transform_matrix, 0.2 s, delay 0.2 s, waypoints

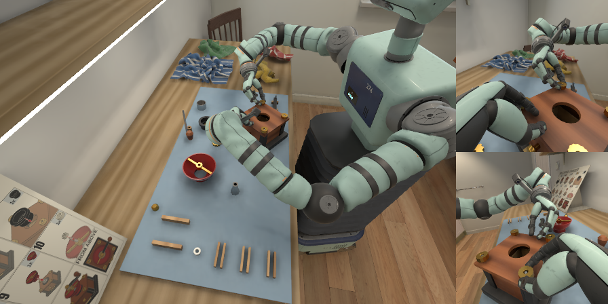R 415 -88 114, -56 56 -60, 70 71 0, 5, tips 11 27 103, 14 53 105, 5 36 56. L 475 12 111, -68 -27 -68, -34 94 -3, 4, tips 15 -30 103, 15 -55 106, 5 -37 59. Camera 598 555 594, -6 -65 -76, -100 9 0
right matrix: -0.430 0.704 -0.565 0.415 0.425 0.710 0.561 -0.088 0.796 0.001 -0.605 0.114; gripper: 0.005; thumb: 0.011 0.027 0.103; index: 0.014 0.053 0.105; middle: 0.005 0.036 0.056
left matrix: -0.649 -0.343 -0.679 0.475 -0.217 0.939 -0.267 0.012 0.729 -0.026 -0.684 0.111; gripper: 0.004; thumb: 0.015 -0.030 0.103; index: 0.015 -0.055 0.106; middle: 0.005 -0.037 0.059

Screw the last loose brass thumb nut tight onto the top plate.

right matrix: -0.373 0.788 -0.490 0.415 0.475 0.616 0.628 -0.088 0.797 0.002 -0.604 0.114; gripper: 0.000; thumb: 0.018 0.061 0.085; index: 0.020 0.020 0.085; middle: 0.005 0.038 0.053
left matrix: -0.650 -0.343 -0.679 0.472 -0.245 0.939 -0.240 0.014 0.720 0.010 -0.694 0.099; gripper: 0.000; thumb: 0.014 -0.030 0.103; index: 0.014 -0.046 0.104; middle: 0.005 -0.037 0.060
